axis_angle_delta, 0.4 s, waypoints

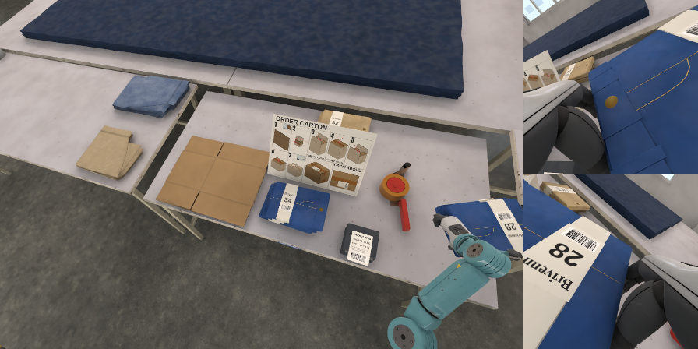R 690 -81 962, -1 20 -98, 100 4 0, 60, tips 10 11 124, 18 85 126, 4 86 125. L 662 142 962, 4 -20 -98, -98 -21 0, 61, tips 11 -10 124, 18 -86 125, 4 -86 125. Base. Camera 394 640 1850, 49 12 -87, 5 -99 -11

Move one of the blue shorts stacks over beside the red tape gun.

right position: -3.9 3.6 -10.2; rotation: 0.10 0.03 0.99 1.0; gripper: 6.1; thumb: 0.6 0.0 0.1; index: 0.2 0.1 0.0; middle: 0.0 0.0 0.0
left position: -5.4 2.0 -10.1; rotation: 0.20 -0.33 -0.92 0.2; gripper: 6.1; thumb: 0.4 0.1 0.0; index: 0.3 0.2 0.0; middle: 0.0 0.0 0.0
base: 0.0 0.0 0.0
